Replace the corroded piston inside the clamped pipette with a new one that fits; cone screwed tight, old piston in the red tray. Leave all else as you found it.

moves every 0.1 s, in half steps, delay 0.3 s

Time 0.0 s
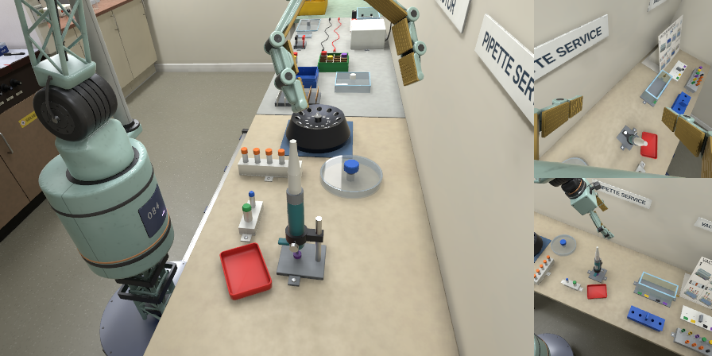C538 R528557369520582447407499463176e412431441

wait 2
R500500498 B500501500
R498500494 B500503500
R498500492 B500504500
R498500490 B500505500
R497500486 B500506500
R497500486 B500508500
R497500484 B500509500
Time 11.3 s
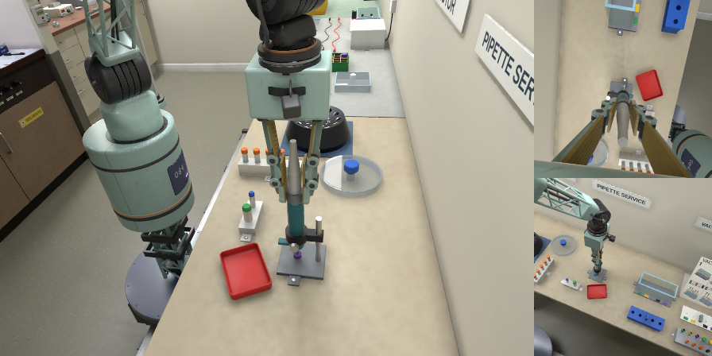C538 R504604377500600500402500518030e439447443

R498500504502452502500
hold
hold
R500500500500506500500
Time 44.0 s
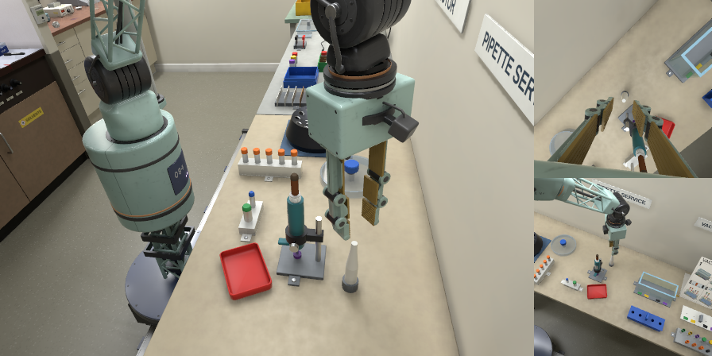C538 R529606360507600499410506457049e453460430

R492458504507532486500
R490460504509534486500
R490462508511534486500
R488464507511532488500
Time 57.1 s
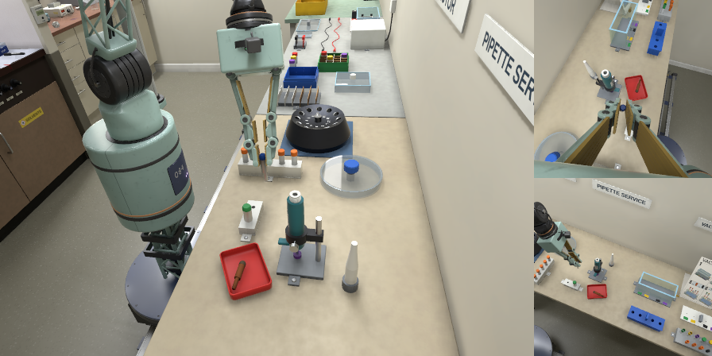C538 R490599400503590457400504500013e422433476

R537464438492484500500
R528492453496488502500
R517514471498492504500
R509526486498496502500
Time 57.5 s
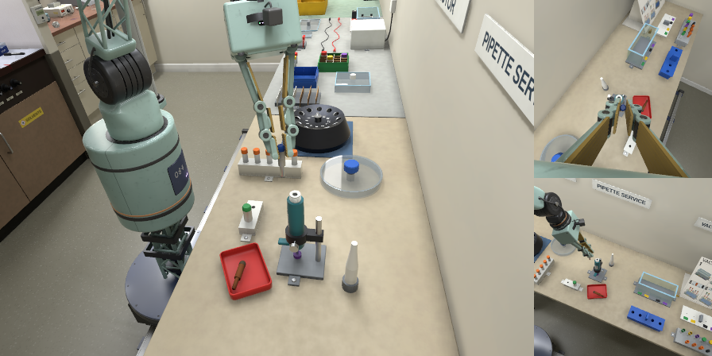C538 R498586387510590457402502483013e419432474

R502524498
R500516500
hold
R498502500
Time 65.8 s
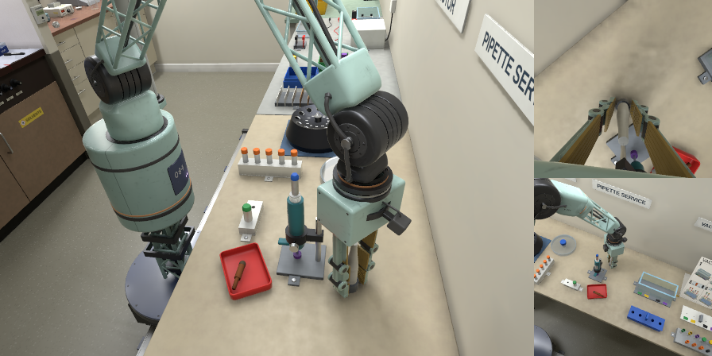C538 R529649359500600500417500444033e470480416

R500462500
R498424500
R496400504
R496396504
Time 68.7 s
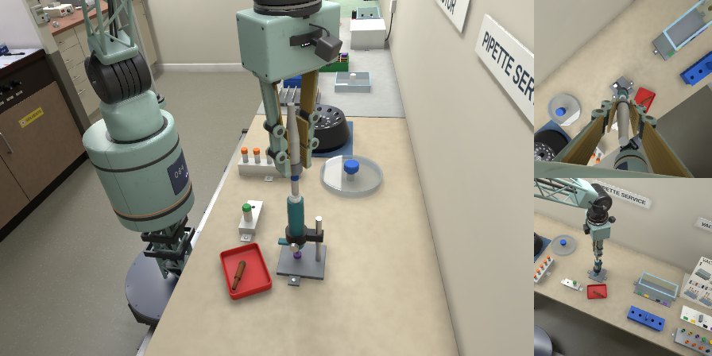C538 R504588377500600500416500446030e433442449

R500534500
R500536500
R500532500
R500528500
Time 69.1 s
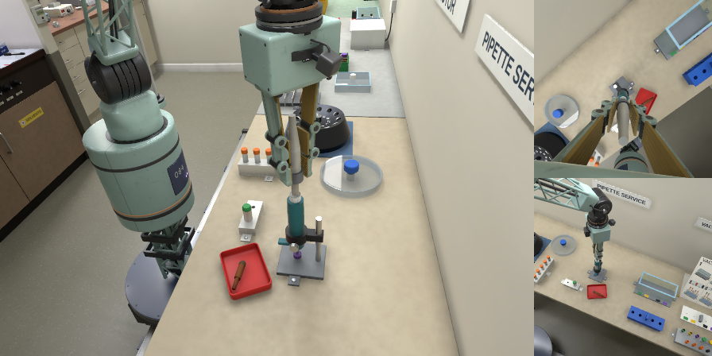C538 R504593377500600501416500446030e435444448

R500522500
R500516500
R500514500
R500512500
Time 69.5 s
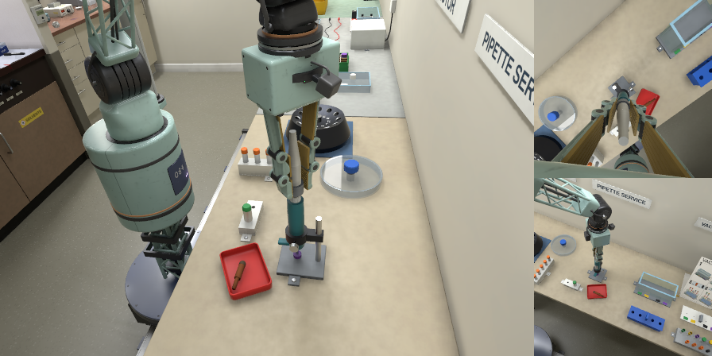C538 R504600377500600501416500446030e437446445

R500510500
hold
hold
R500506500500534500500
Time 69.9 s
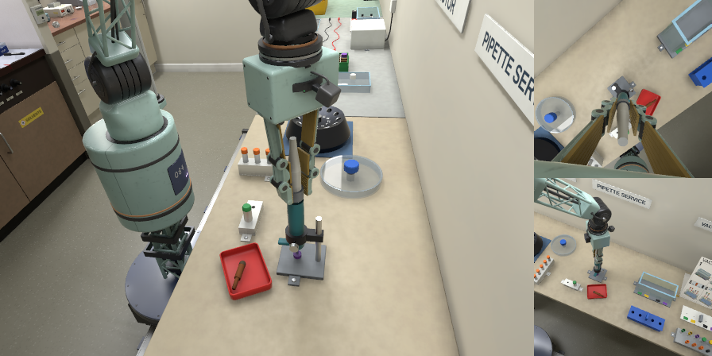C538 R504603377500600500416500446030e438447444

R500506500500570500500
R500506500500582500500
R500506500500582500500
R500506500500582500500
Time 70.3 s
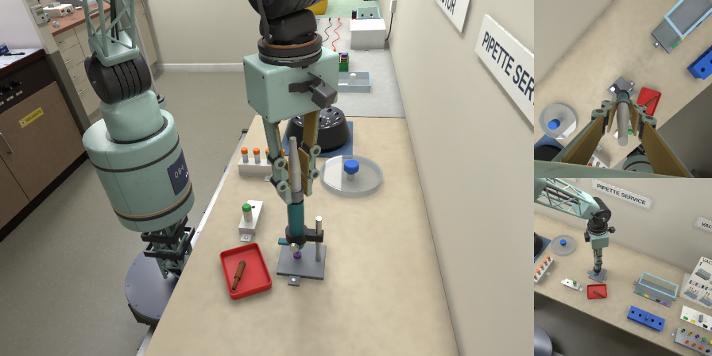C538 R504603377500600500408500462030e438447444

R500506500500582500500
R500506500500582500500
R500506500500582500500
R502506500500582500500
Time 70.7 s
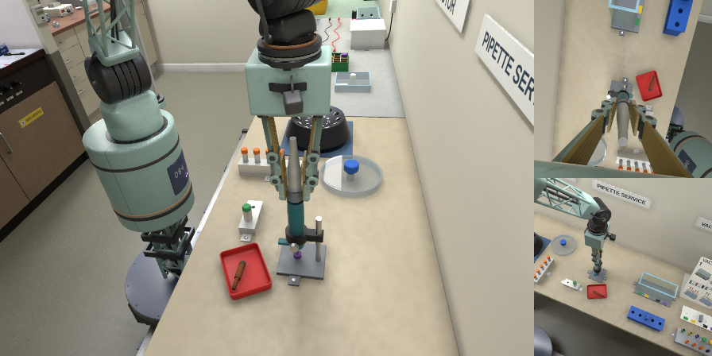C538 R504603377500600500403500522030e438447444

R502506500500582500500
R502506500500582500500
R502504500500582500500
R502504500500582500500
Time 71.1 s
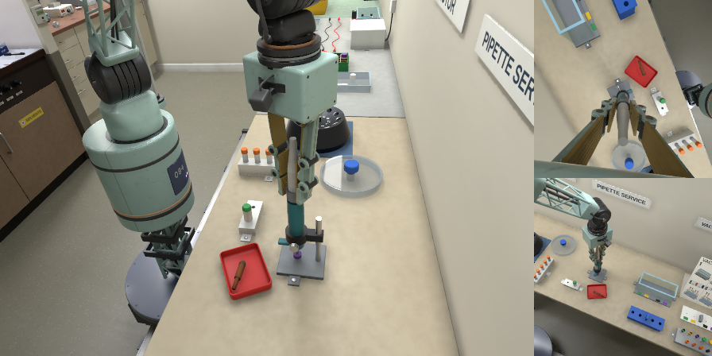C538 R504603377500600500434500575030e438446444

R502504500500584500500
R502504500500582500500
R502504500500582500500
R502504500500582500500
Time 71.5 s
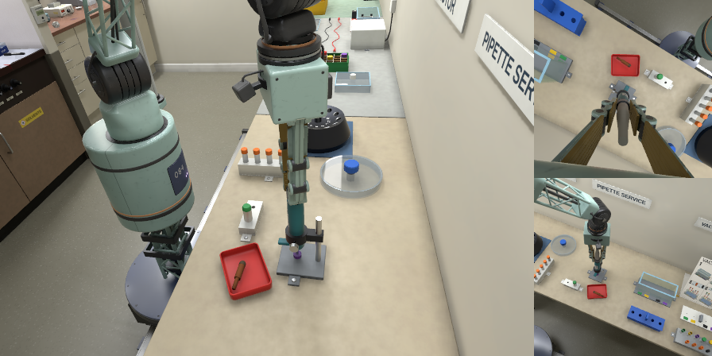C538 R504603377500600500489500599030e438446444

R502504498500582500500
R502504498500582500500
R502504498500582500500
R502504498498582500500
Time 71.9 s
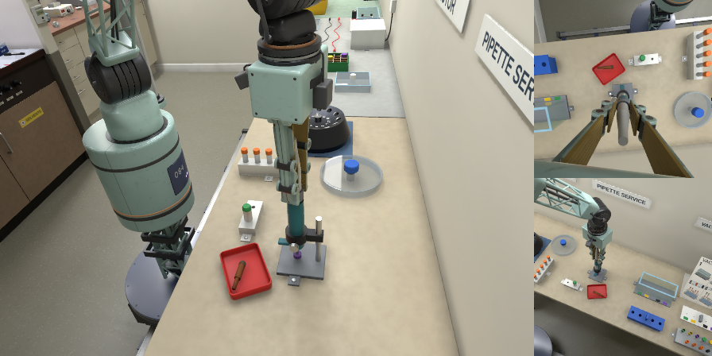C538 R504603377500600500549500587030e438446444

R502504498498584500500
R502504498500584500500
R502504498500582500500
R500504498500582500500
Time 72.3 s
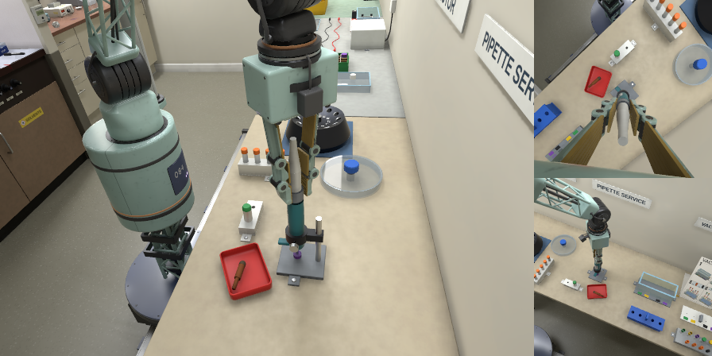C538 R504603377500600500587500549030e438446444

R500504498500582500500
R500504498500582500500
R500504498500582500500
R500504498500582500500
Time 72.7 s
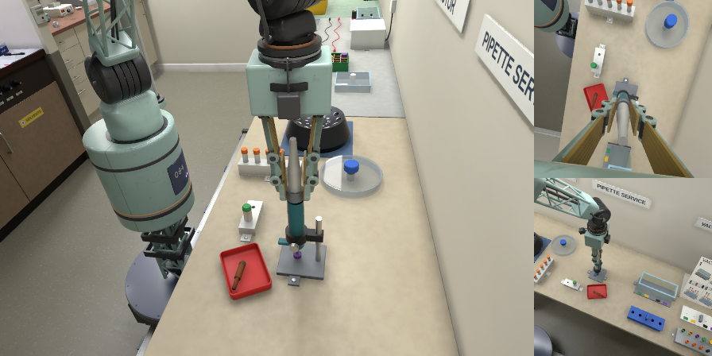C538 R504603377500600500598500481030e438446444

R500504498500582500500
R500504498500582500500
R500504498500582500500
R500504498500582500500
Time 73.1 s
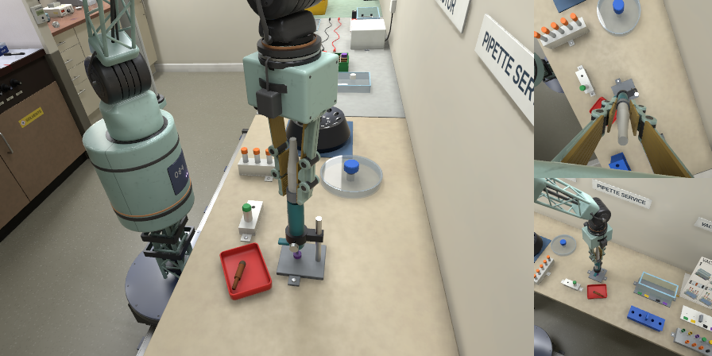C538 R504603377500600500569500428030e438446444

R500504500500584500500
R500504500500582500500
R500504500500582500500
R500504500500582500500
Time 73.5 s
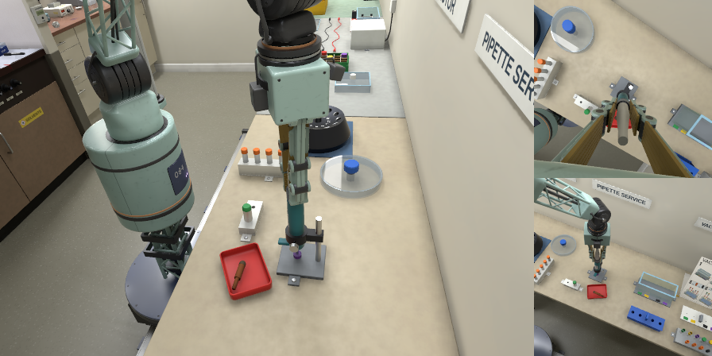C538 R504603377500600500522500402030e438446444

R500504500500572500511
R500504500500540500500
R500504500500514500500
hold
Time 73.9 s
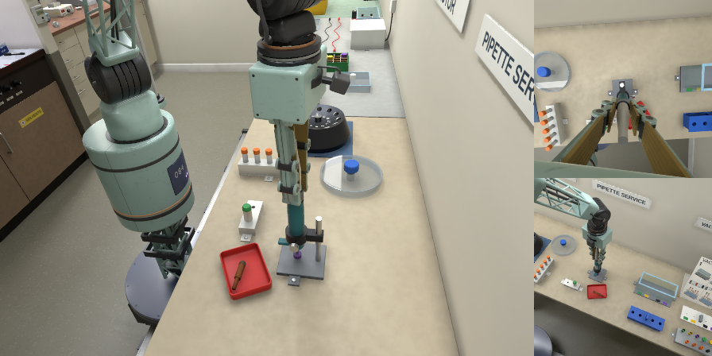C538 R504603377500600500455500411030e438446444

hold
hold
hold
hold
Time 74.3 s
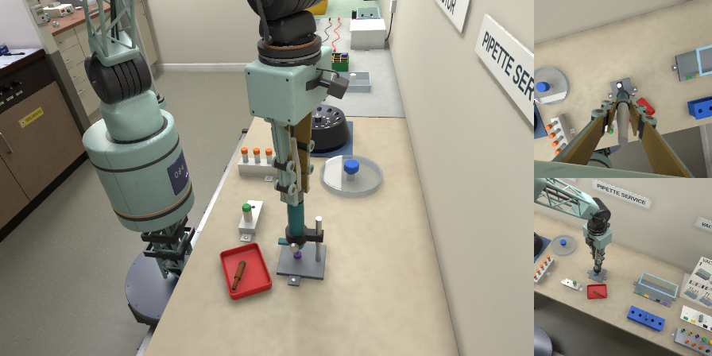C538 R504603377500600500445500417036e438446444

R500500500500490500500
R500500500500458500500
R500500500500430500500
R500500500500418500500
R498500500500418500500
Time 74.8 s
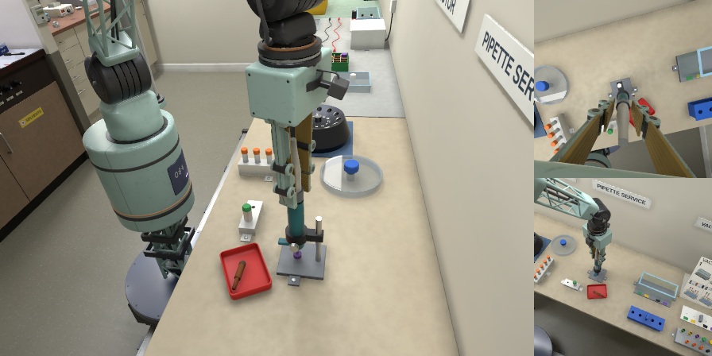C538 R504604377500600500447500415042e439447444

R498500500500418500500
R500500500500418500500
R500500500500418500500
R500500500500420500500
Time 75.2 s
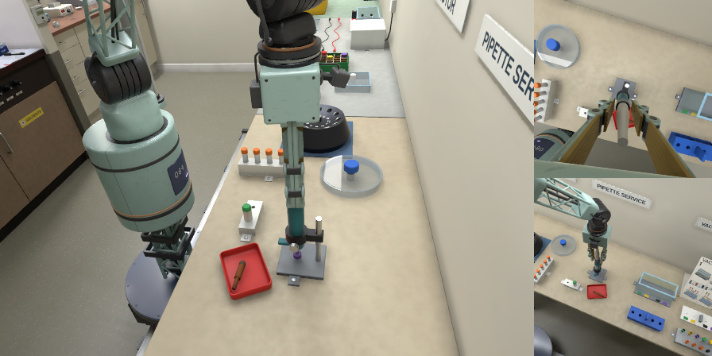C538 R504604377500600500495500400042e438447444

R500500500500420500500
R500500500500418500500
R500500500500418502500
R500498500500418500500
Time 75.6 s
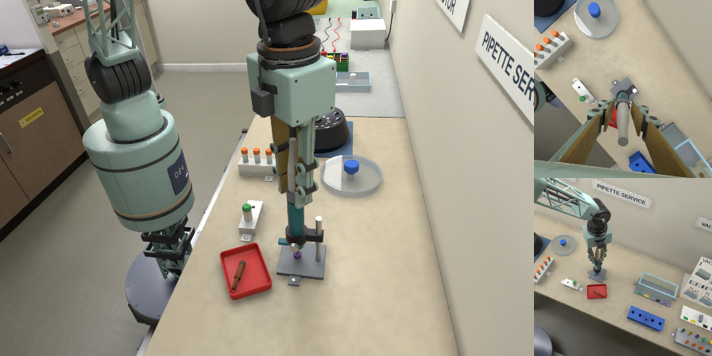C538 R504604377500600500554500416042e438447444

R500500500500420500500
R498500500500420500500
R502500500500418500500
R500500500500418500500
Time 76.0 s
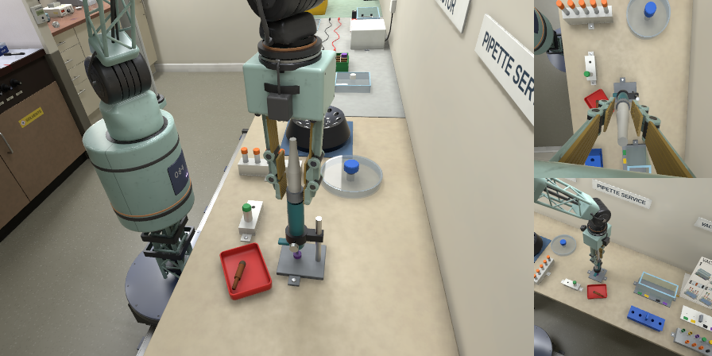C538 R504604377500600500593500463042e438447444

R500500500500418500500
R500500500500418500500
R500500500500418500500
R500500500500420500500
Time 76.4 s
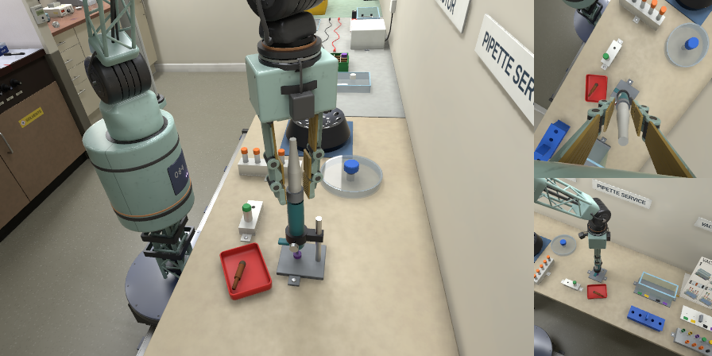C538 R504603377500600500597500525042e438447444

R500500500500420500500
R500500500500418500500
R500500500500418500500
R500500500500418500500
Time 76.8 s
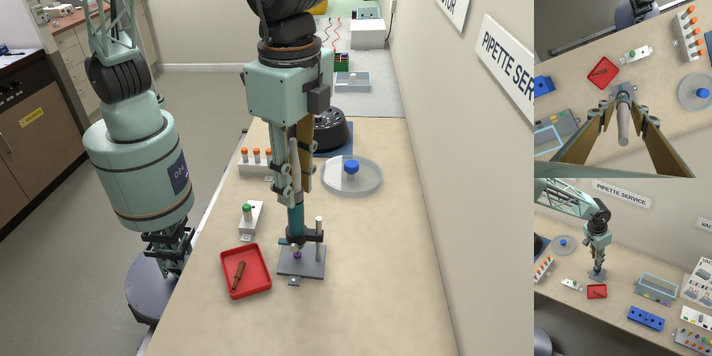C538 R504603377500600500558500582042e438447444

R500500500500420500500
R500498500500420500500
R500500500500418500500
R500500502500418500500
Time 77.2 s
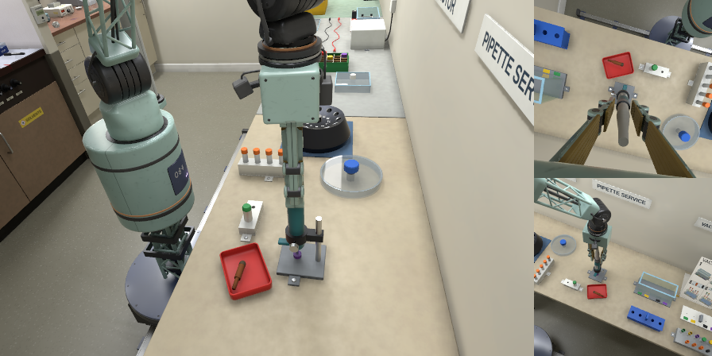C538 R504604377500600500499500600042e439447444

R500500500500418500500
R500500500500428500500
R500500500500460500500
hold
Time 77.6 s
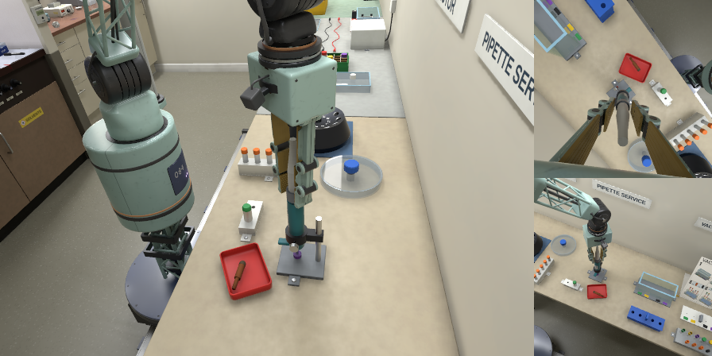C538 R504603377500600500447500585042e439447444

hold
R500500500500502500479
hold
hold
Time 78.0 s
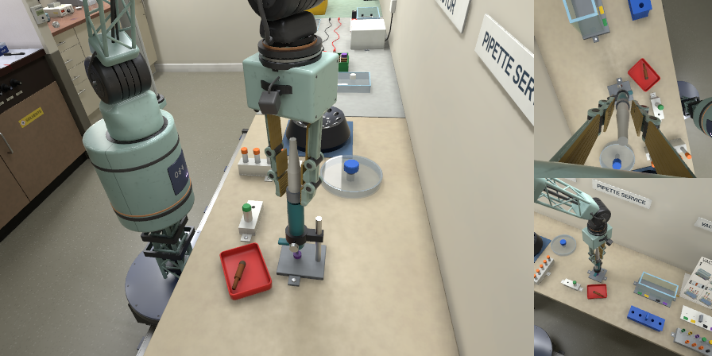C538 R504603377500600500417500556042e439447444

hold
hold
hold
hold
